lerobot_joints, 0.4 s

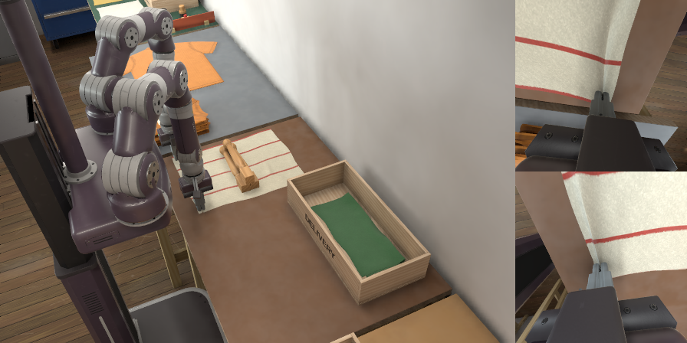R joints -54 42 49 88 -6 1 -30, 237 57 814, 0 0 -100, 100 0 0, 2. L joints 40 41 50 103 1 -13 -131, 237 340 814, -1 0 -100, -100 0 1, 2. Torso joints 803. Base. Camera 55 -1057 1923, 25 71 -66, 92 -38 -6
{"right_j1.pos": -54.2, "right_j2.pos": 41.6, "right_j3.pos": 49.4, "right_j4.pos": 88.2, "right_j5.pos": -5.9, "right_j6.pos": 0.5, "right_j7.pos": -30.1, "right_grip.pos": 2, "left_j1.pos": 40.1, "left_j2.pos": 41.0, "left_j3.pos": 49.8, "left_j4.pos": 102.6, "left_j5.pos": 0.7, "left_j6.pos": -13.0, "left_j7.pos": -131.0, "left_grip.pos": 2, "t1.pos": 802.8, "forward.pos": 0.0, "left.pos": 0.0, "turn_left.pos": 0.0}

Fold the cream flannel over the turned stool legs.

{"right_j1.pos": -53.7, "right_j2.pos": 42.5, "right_j3.pos": 49.1, "right_j4.pos": 87.6, "right_j5.pos": -6.0, "right_j6.pos": 0.7, "right_j7.pos": -30.6, "right_grip.pos": 0, "left_j1.pos": 39.4, "left_j2.pos": 41.6, "left_j3.pos": 49.5, "left_j4.pos": 101.8, "left_j5.pos": 0.6, "left_j6.pos": -12.6, "left_j7.pos": -130.1, "left_grip.pos": 0, "t1.pos": 802.1, "forward.pos": 0.1, "left.pos": -0.1, "turn_left.pos": 0.0}
